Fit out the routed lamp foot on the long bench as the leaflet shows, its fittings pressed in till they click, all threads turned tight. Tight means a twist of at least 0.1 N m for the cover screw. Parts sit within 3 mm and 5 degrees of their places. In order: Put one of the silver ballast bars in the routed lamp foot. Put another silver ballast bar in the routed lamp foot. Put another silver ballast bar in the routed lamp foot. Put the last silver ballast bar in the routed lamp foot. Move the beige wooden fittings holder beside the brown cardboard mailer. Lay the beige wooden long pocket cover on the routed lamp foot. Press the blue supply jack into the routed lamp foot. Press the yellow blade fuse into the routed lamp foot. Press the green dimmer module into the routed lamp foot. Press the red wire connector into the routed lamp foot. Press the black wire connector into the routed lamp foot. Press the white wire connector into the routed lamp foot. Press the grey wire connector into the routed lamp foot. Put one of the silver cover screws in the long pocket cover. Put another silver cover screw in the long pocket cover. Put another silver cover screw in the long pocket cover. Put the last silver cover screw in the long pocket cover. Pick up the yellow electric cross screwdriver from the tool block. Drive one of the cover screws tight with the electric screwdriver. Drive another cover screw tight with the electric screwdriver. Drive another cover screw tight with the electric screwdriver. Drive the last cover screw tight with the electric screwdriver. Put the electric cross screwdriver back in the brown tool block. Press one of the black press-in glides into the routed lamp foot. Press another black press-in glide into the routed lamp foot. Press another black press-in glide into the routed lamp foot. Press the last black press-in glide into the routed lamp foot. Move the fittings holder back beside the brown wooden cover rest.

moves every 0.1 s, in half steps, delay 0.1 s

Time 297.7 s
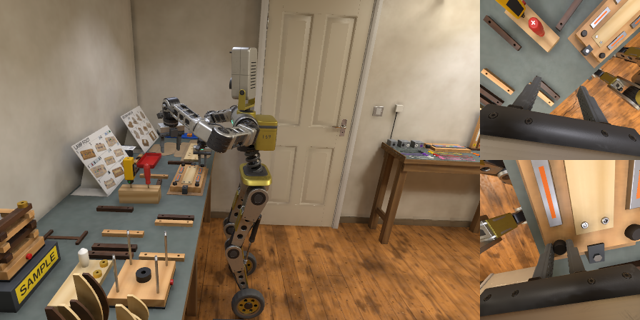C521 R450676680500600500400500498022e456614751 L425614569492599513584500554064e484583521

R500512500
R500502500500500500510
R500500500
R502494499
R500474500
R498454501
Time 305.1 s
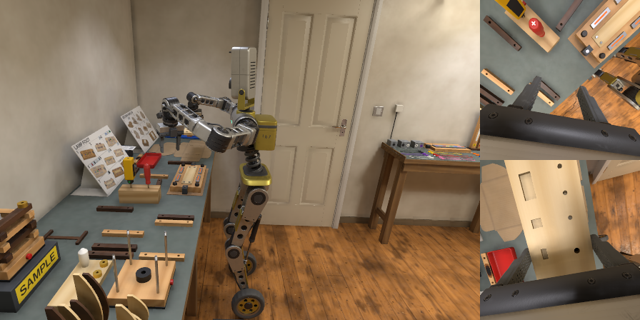C521 R428627736499596530600500502100e479591768 L425614569492599513584499554064e483583521

R504452460e478450488
R505444455e479442485
R504446457e480444482
R504454465e482456483
R503470477e488472488
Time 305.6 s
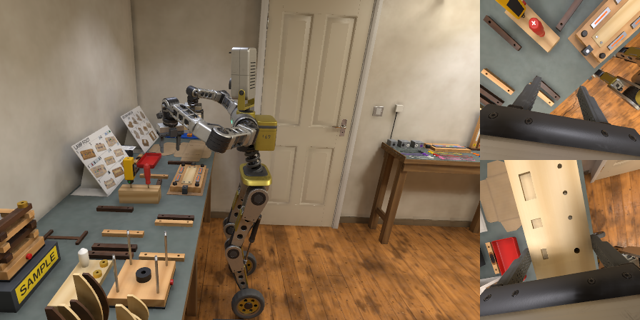C521 R429615726499596530600500503100e473578764 L425614569492599513584499554064e483583521

hold
hold
R500498500
hold
B499500498
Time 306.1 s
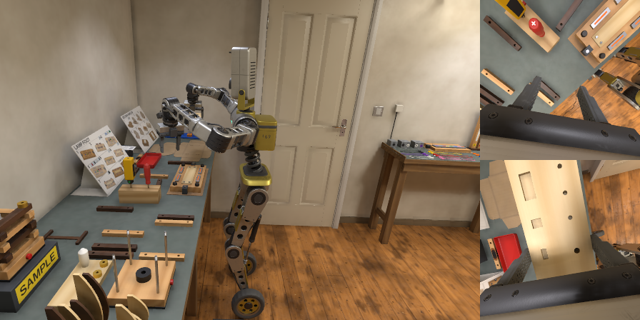C521 R430613724499596529600500503100e473576764 L425614569492599513584499554064e483583521

B496500493
B492500487
B488500481
B484500474
R503498501 B481501468
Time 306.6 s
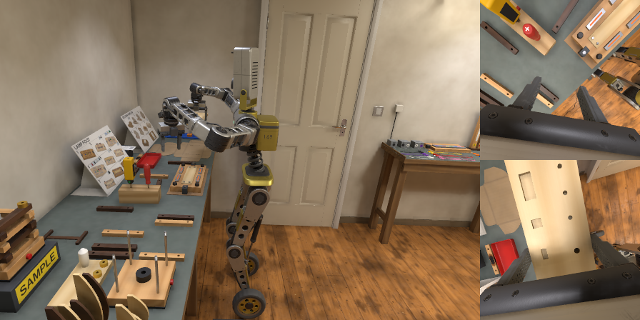C521 R439613729501596529600500497100e484576767 L426614575493599513587499549064e481583523

B478501462
L500500500 B474501457
R501496502500502500500 B471501452
L501498502 B468502446
B465502441
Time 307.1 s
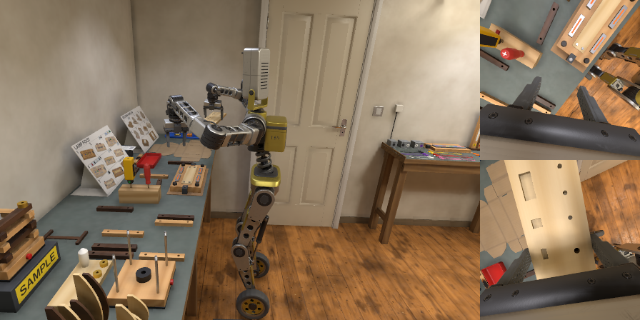C521 R469613742506596528598500479100e520576771 L430614592496599514594499534064e476583532

B462502437
B460502433
R502498499 B458503429
B456503426
L502500499 B454503423
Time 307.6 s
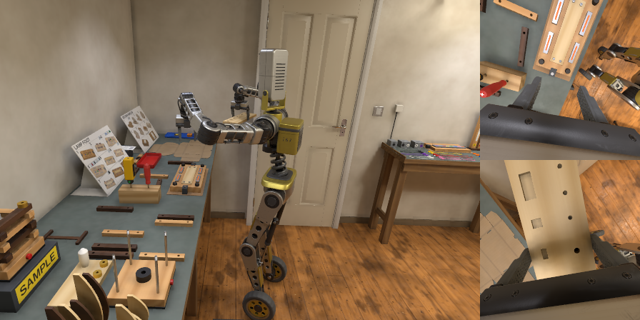C521 R513613751512596526591500458100e563576769 L440613614499599515599499511064e471583543

R502496499502500499500 B453504420
B451504418
B450504417
L500500500 B450504416
L500500500 B450504415
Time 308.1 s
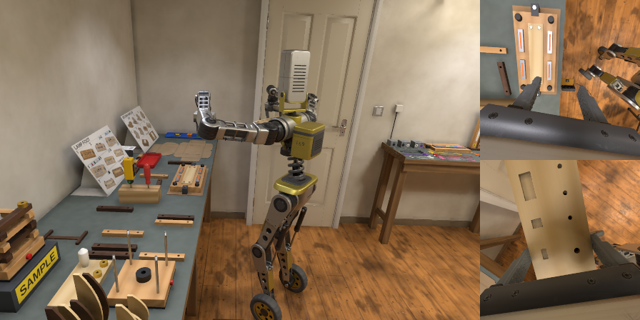C521 R572613747520596522574500432100e624576749 L461613639503599514598499481064e469583561

R499498498 B449504414
B449504414
B449504415
B450504417
B452504418
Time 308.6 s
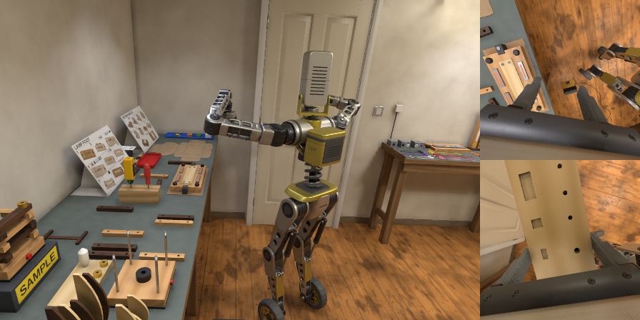C521 R635613721526596513545500411100e689576699 L493613658508599512585499448064e475583584

B453503420
B454503423
B456503426
R497496499 B458503429
B460502433
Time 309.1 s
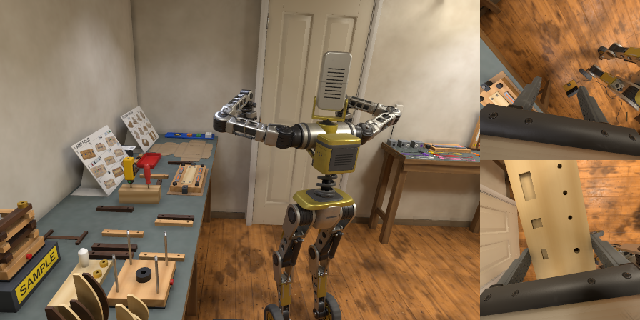C521 R676613684529596505518500402100e722576648 L523613664511599510567499426064e484583598

B462502437
L499500498 B465502442
B468502446
B472501451
R498498501 B475501457
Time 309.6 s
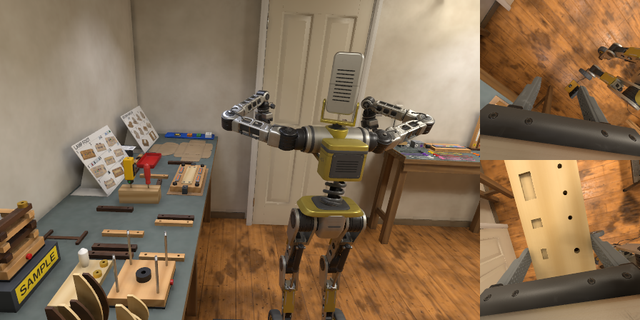C521 R698613652530596499498500400100e735576612 L543613663513599507551499414064e492583606

B478501463
B481501468
R497498502 L497500499 B484500474
B488500480
L498500501 B492500487
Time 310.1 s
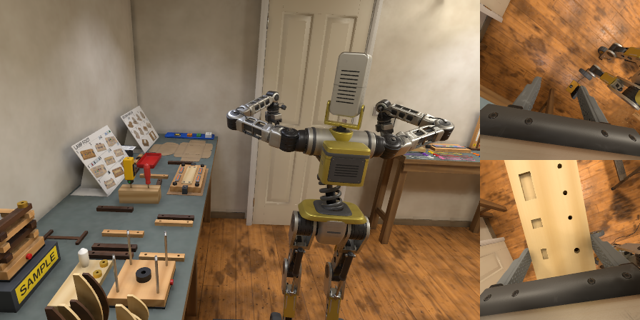C521 R708613630529596496485500401100e740576582 L557613660514599505539500408064e499583611

B496500493
B497500500
B493500507
L499500498 B486500515
B477499523
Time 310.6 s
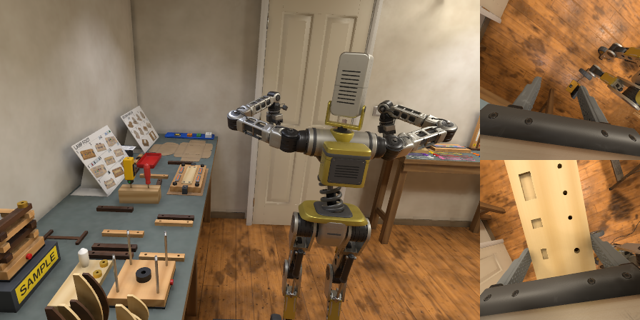C521 R708613628529595495486499401100e740576579 L556614658514599505540499408064e499583609

R496496498 L497498495 B469499531
R497496499 B462499538
R497496499500498500500 B456499545
L499500498 B450498551
B444497556
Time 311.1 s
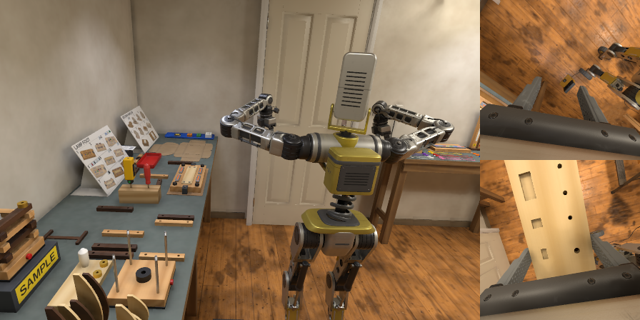C521 R694613620530596500502499400100e734576577 L539614625513599507554499416064e491583566

B439496560
B436496565
L499500498 B433496568
L499500498 B431496571
B429495572
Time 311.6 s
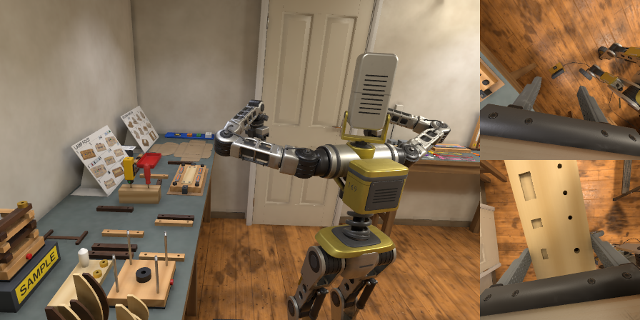C521 R676613602529595507527499404100e725576570 L525614569511599511573499431064e492583500

B428495572
B429495572
R500498500 B430495571
B432495569
B435496566
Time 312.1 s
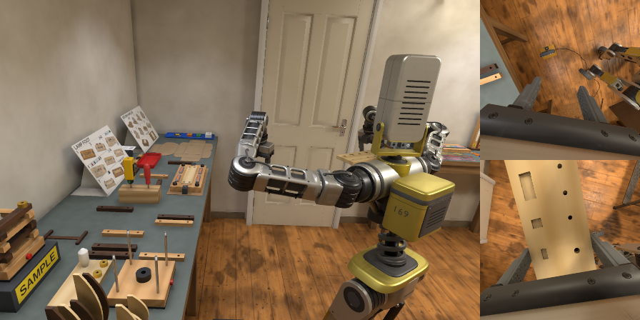C521 R662613578526595515551499414100e718576561 L525614506508599513588499453064e512583431

B439497562
B444497558
B449497553
R501498502 B454498546
B460499539
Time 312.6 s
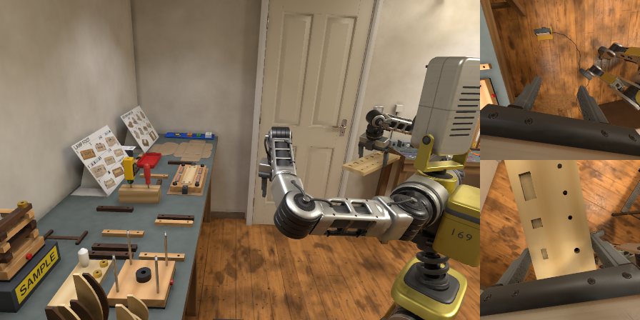C521 R656613559522595520567499426100e715576554 L536613462505599515596500471064e535583390

B468499533
L499500503 B475499526
R499500503 B483500518
R501498502 L500500504 B491500509
B499500504
